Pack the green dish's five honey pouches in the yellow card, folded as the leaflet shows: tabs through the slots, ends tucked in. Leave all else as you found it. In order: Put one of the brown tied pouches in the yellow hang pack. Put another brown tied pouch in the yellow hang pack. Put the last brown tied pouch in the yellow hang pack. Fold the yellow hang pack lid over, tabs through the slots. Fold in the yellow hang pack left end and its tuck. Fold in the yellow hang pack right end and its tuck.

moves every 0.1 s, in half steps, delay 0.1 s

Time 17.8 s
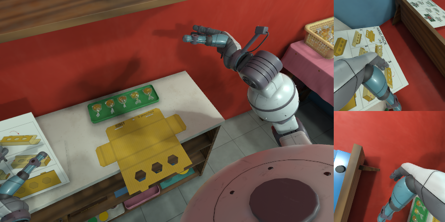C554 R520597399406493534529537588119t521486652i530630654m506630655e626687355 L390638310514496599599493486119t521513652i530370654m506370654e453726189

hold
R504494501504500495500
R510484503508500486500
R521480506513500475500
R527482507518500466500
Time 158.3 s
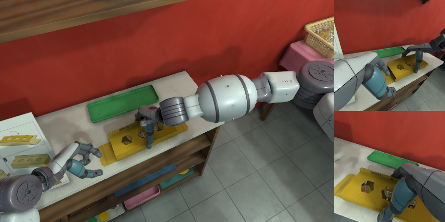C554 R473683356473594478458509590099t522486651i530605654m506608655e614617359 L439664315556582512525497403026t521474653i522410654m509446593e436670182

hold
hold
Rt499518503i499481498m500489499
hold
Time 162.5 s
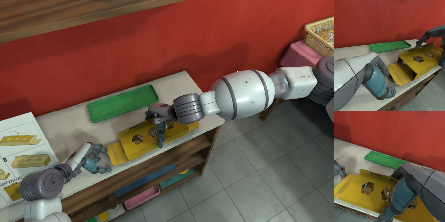C554 R484678354473594479459508591100t521485651i529604654m506606655e624614361 L439687326555582513524499403026t521474653i522410654m509446593e442680189

R500522497 L510484500527514518500
R500520497 L512482501532514521500
R500514500e500502500 L513486502533514525500i500499500
R500510500 L516488502533512525500
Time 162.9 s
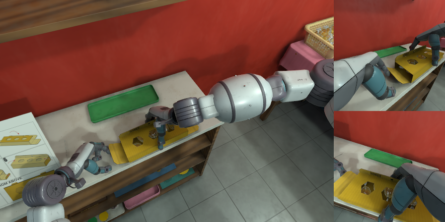C554 R484682354473594479458508591100t520485651i529603654m506606655e624617361 L441684327546586523515518403026t521474653i522410654m509446593e444683185

R500506500 L515484504532510524500e515518471
R500508500 L515484504532506521500i500500501
R500508500 L515482506527504518500
L517488508520502513500
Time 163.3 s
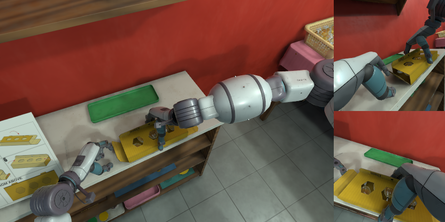C554 R484683354473594479458509590100t521485651i529603654m506606655e624616361 L443681328533585540503542409026t521474653i522409655m509446593e447687180

L516492509511502508500
L515498506
hold
Li500500499
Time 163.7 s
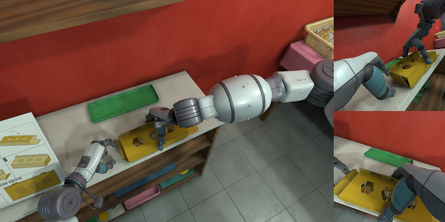C554 R484683354473594478458509590100t521484651i529603654m506606655e624616361 L447679330527583548499550414026t521474653i522409655m509446593e449690179

Li500501499
hold
hold
hold
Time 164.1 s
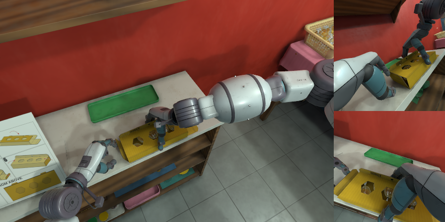C554 R484683354473594478458509590100t521484651i529603654m506606655e624616361 L446679330527583548499550413026t521474653i522410654m509446593e449690179

L499502502
Li499499500
L499502502
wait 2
L502500501
Rt500516503i500482499m500491500 L506500502
L508502503
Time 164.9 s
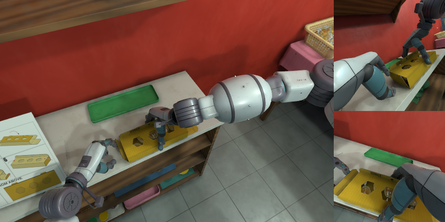C554 R484683354473594478458509590100t521485651i529603654m506606655e624616361 L447679330527583548499550413026t521474653i522410654m509446593e449690179

L509502504
L509500504
L510500503
L510500503
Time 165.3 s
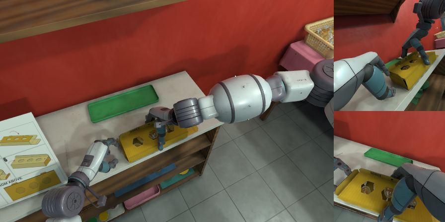C554 R484683354473594478458509590100t521485651i530603655m506606656e624616361 L448679331527583548499550413026t521474653i522410655m509446593e449690180

L510502503
L509500504
L509500504
R500500500500500500500 L500500500
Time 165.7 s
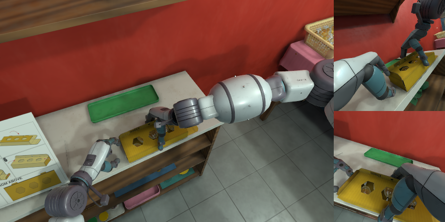C554 R484683354473594478458509590100t521485651i530603655m506606656e624616361 L450679332527583548499550413026t521474653i522410654m509446593e450691180

L498502499i499499501
hold
hold
hold
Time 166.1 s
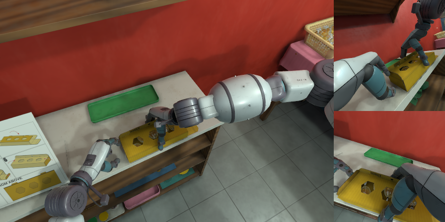C554 R484683354473594478458509590099t521485651i530603655m506606656e624616361 L450679332527583548499550413026t521474653i522410655m509446593e450691180

hold
L505496504501504498500
L510492507500510497500i500500499
L510490507498514499500
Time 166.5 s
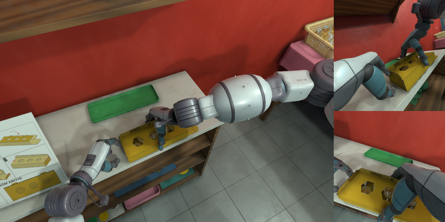C554 R484683354473594478458509590099t520485651i530603655m506606656e625616361 L450679332529583548498550414025t521474653i522411655m509446593e449691181

L508490506500516500500
L505492506500516500500i499495500
L505494506500516500500i499494501
Rt504516503i500483498 L508496506500512500500i499493501
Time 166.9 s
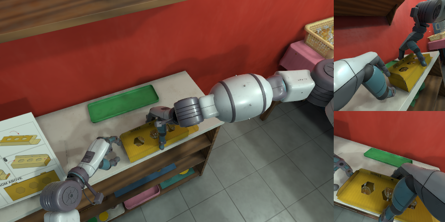C554 R485683354473594478458509590099t518485651i529603655m506606656e625616361 L450677333533583544490550414024t521474653i523414654m509446593e448689185

L514502505i499492501
L516504505i498491501
L516506505i498490501
L515508506
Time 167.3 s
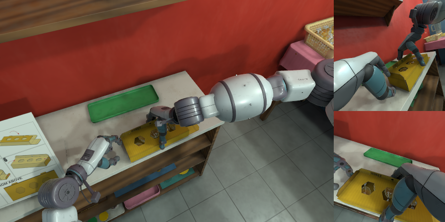C554 R485683355473594478458509590099t518485650i529603655m505606656e625616361 L451677333534583543488550414024t521474653i522414654m509446593e448689186

L514510505i498489501
Rt504522504m501491498 L512510504i498488502
L510510503i498487502
L509510502
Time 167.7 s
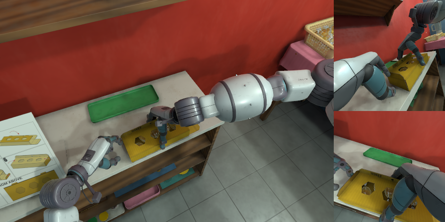C554 R485683355474594478458510590099t517485650i528603655m505606655e625616361 L451679333534583544488550414024t521474653i522413654m509446593e449690186

L507510500i498487501
L504512501500498500500
L501514498498492499500
L501512496498488499500
